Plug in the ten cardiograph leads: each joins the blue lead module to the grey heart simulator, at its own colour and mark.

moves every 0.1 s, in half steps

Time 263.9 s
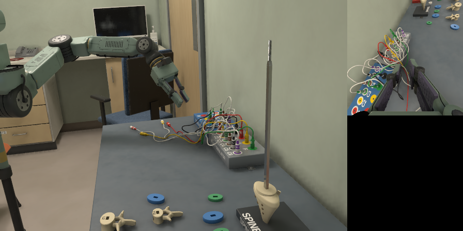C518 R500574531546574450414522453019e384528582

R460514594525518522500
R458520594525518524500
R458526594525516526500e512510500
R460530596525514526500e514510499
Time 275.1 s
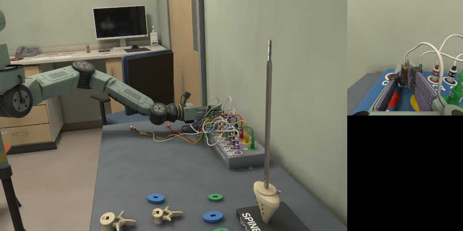C518 R536599575596506527527499404011e400555582

hold
hold
R500498500
R500498500500500500510
R500498500500500500508
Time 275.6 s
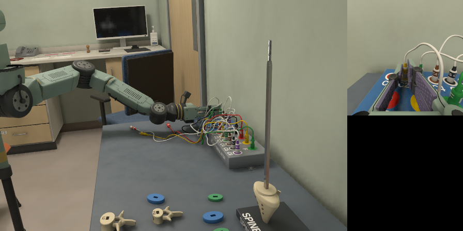C518 R536599575596507527527498404013e399555582

hold
hold
R498502498
R485500495
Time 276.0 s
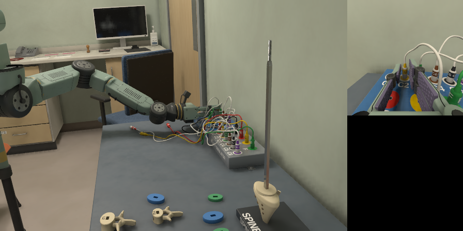C518 R535599574596507527527498404019e399555582

R472494493500502498500
R475476495495512497500
R479458496491522494500
R475450499489528494500
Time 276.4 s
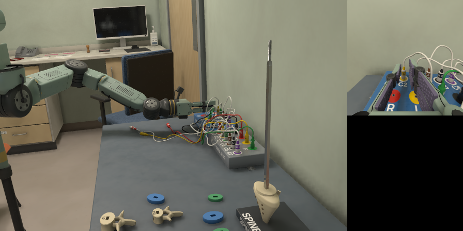C518 R530592573599505516516493402019e391554586

R469448500487532496500
R461448500486536501500
R457456498489536506500
R453462499494534511500
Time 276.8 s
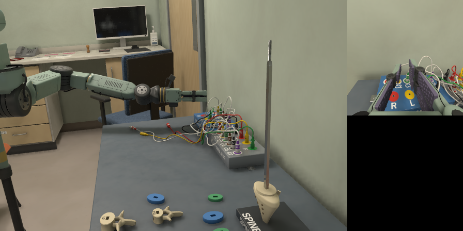C518 R521582573599508490492485402019e374558590

R451468500499534515500
R449474502502532518500
R447480502506530521500
R449486500509530523500
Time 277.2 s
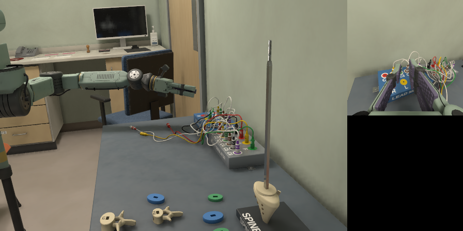C518 R510577573592522469472485405019e364563590

R451490500511530522500
R451494500513528522500
R451498500513528522500
R447500500513528522500
